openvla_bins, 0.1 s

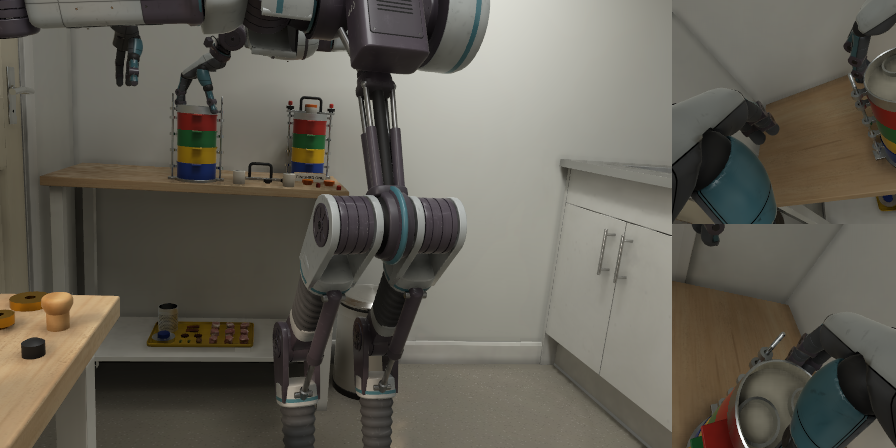R -433 -363 1697, -6 97 22, -87 -16 47, 115, tips 22 -12 152, 30 123 155, 6 123 155. L -570 -392 1511, -7 98 21, 47 22 -86, 119, tips 21 23 147, 30 -140 148, 6 -140 149. Base. Camera 1023, 7 -98 -20

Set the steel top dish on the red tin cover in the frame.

128 128 128 128 128 128 217 128 120 126 129 134 127 128 132 127 128 128 128 128 128 128 255 128 128 128 128 128 128 128 128 128 128 128 128
